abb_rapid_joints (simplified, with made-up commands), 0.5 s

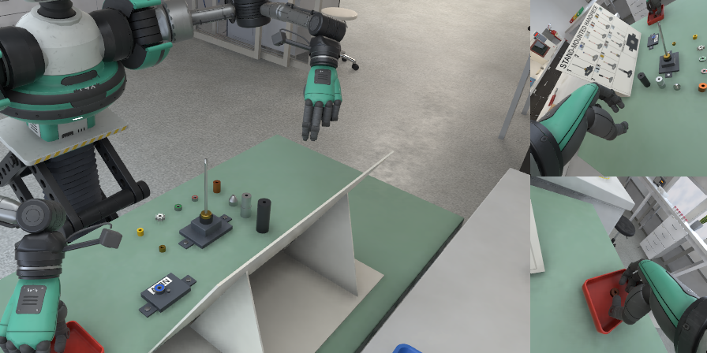R joints 90 64 -92 100 -135 78 -85, 575 -368 16, 6 0 -100, 65 -76 4, 12, tips 17 28 106, 17 66 108, 6 43 73, -10 41 64, -22 40 58. L joints 119 63 -103 88 119 -63 -34, 566 263 175, 0 -1 -100, -58 81 -1, 27, tips 15 -26 124, 24 -68 126, 7 -67 125, -10 -40 66, -22 -39 60. Torso joints 219. Base. Camera 1066 -528 656, -51 66 -55, 76 64 6
T_ROB_R: MoveAbsJ [90.2,64.0,-92.3,100.5,-135.4,78.3,-85.5], v10, fine, tool0;
T_ROB_R: g_MoveTo 12.3;
T_ROB_R: Set_thumb [17.2,27.5,106.3];
T_ROB_R: Set_index [17.3,66.4,107.8];
T_ROB_R: Set_middle [6.4,43.2,73.2];
T_ROB_R: Set_ring [-9.9,40.9,63.6];
T_ROB_R: Set_little [-22.1,40.0,57.6];
T_ROB_L: MoveAbsJ [118.7,62.6,-102.7,87.7,118.7,-63.2,-33.6], v10, fine, tool0;
T_ROB_L: g_MoveTo 26.8;
T_ROB_L: Set_thumb [14.6,-26.0,124.5];
T_ROB_L: Set_index [23.6,-68.3,125.8];
T_ROB_L: Set_middle [6.5,-67.3,125.3];
T_ROB_L: Set_ring [-10.0,-40.1,65.9];
T_ROB_L: Set_little [-21.6,-39.3,59.6];
Set_torso [219.4];
Set_base [0.0,0.0,0.0];

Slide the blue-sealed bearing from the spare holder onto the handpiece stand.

T_ROB_R: MoveAbsJ [93.3,59.4,-91.8,106.2,-133.4,81.6,-86.9], v200, fine, tool0;
T_ROB_R: g_MoveTo 13.1;
T_ROB_R: Set_thumb [17.2,26.6,106.3];
T_ROB_R: Set_index [17.2,66.6,107.9];
T_ROB_R: Set_middle [6.4,43.3,73.4];
T_ROB_R: Set_ring [-9.9,39.9,65.8];
T_ROB_R: Set_little [-20.9,38.9,59.6];
T_ROB_L: MoveAbsJ [118.4,62.5,-102.8,87.6,118.7,-63.0,-33.7], v10, fine, tool0;
T_ROB_L: g_MoveTo 26.9;
T_ROB_L: Set_thumb [14.7,-25.8,124.5];
T_ROB_L: Set_index [23.6,-67.8,125.8];
T_ROB_L: Set_middle [6.5,-67.4,125.3];
T_ROB_L: Set_ring [-10.0,-40.1,66.1];
T_ROB_L: Set_little [-21.4,-39.3,59.6];
Set_torso [220.8];
Set_base [0.0,-0.1,0.0];
